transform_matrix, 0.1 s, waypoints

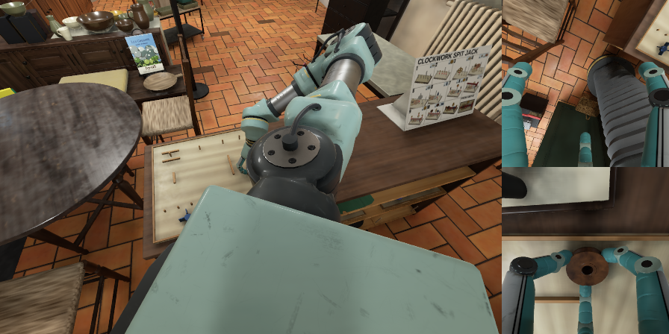R 186 -515 24, 0 0 -100, -10 99 0, 46, tips 0 -28 146, 28 16 146, -29 17 146. L 488 56 375, 0 0 -100, 0 -100 0, 142, tips 0 82 147, 71 -41 147, -71 -41 147. Base. Head -71 53. Camera 49 -73 655, 19 -57 -80, -95 -33 0
right matrix: -0.995 -0.102 0.001 0.186 -0.102 0.995 -0.002 -0.515 -0.001 -0.003 -1.000 0.024; gripper: 0.046; thumb: 0.000 -0.028 0.146; index: 0.028 0.016 0.146; middle: -0.029 0.017 0.146
left matrix: 1.000 0.001 -0.002 0.488 0.001 -1.000 0.002 0.056 -0.002 -0.002 -1.000 0.375; gripper: 0.142; thumb: 0.000 0.082 0.147; index: 0.071 -0.041 0.147; middle: -0.071 -0.041 0.147
base: 0.000 0.000 0.000
head: -1.239 0.925

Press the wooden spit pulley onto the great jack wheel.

right matrix: -0.995 -0.101 0.001 0.187 -0.101 0.995 -0.003 -0.514 -0.001 -0.003 -1.000 0.061; gripper: 0.031; thumb: 0.000 -0.012 0.140; index: 0.007 0.004 0.137; middle: -0.008 0.005 0.138
left matrix: 1.000 0.001 -0.001 0.488 0.001 -1.000 0.001 0.055 -0.001 -0.001 -1.000 0.375
head: -1.233 0.924
